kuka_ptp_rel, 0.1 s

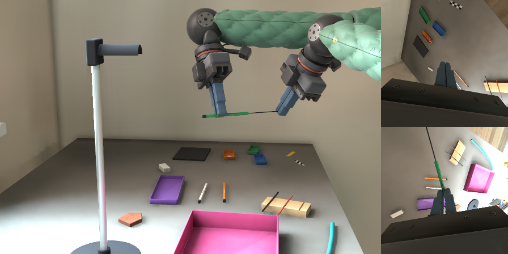R joints 52 15 -29 47 58 -101 -17, 969 -212 178, -23 41 -88, -43 77 47, 6. L joints 41 -2 -57 77 22 -69 91, 830 -283 173, 43 -34 -83, -42 74 -52, 0. Torso joints 930. Camera 840 884 394, 17 -96 -22, -98 -18 0

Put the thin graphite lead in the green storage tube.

R: PTP_REL {A1 -0.03, A2 0.02, A3 0.01, A4 0.07, A5 0.01, A6 -0.02, A7 0.02}
R: GRIP(0.4)
L: PTP_REL {A1 0.48, A2 0.09, A3 0.56, A4 -0.98, A5 0.65, A6 0.46, A7 -0.98}
L: GRIP(0.0)
